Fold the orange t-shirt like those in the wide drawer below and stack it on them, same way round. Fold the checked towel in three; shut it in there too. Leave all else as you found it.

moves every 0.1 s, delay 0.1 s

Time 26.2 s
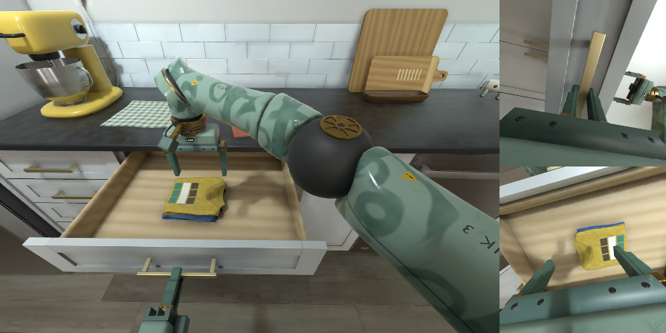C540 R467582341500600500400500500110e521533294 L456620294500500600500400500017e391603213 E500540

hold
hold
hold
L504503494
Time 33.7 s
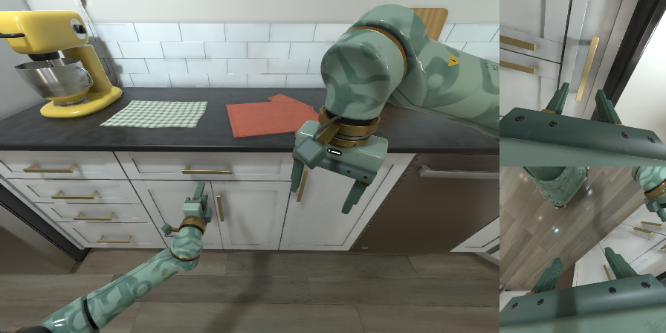C540 R530566305500600500420500560080e599530292 L458620361502503600499400503050e406606256 E500540

R506505495500517499500 L499497477
R506505495500517499494 L498497478
R506505494500518500500 L497496477
R507505494500518500494 L498496477
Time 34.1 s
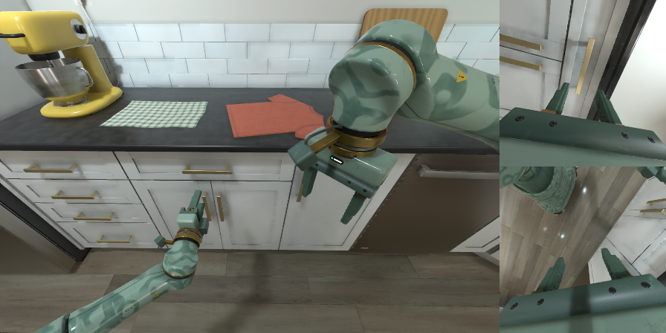C540 R533568303500600500439500579068e601533291 L458618350502503600498400503050e402607249 E500540

R507506494500518500500 L499496477
R506505495500518500493e505512498 L499496477
R506505495500517500500 L498496478
R506505495501517500494 L498496478
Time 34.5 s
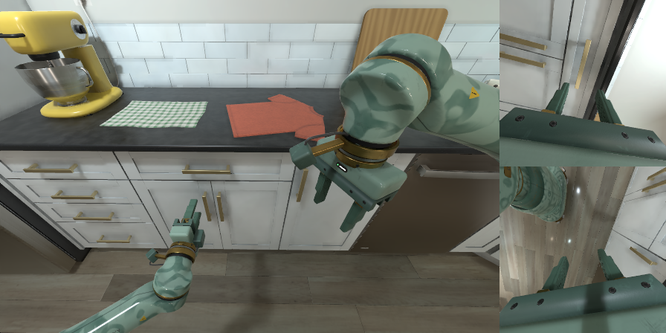C540 R536571301500600500463500593055e604538289 L457617340502503600498400503050e398607242 E500540

R506505494500518500500 L498496477e492497487
R505504495500514500500 L499497482e494497491
hold
hold
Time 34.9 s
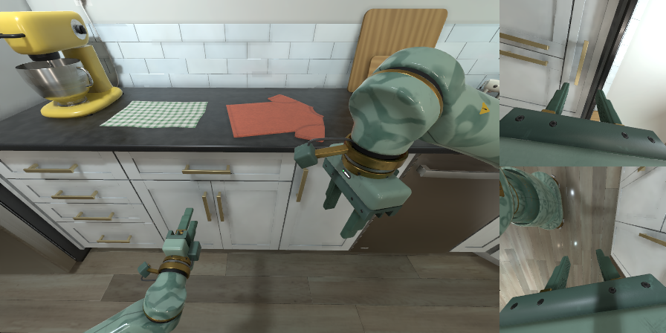C540 R538573300500600500482500598049e606540288 L456616333502503600498400503050e396606238 E500540

hold
L500499500
L502497500501501499500
L507493503502503497500
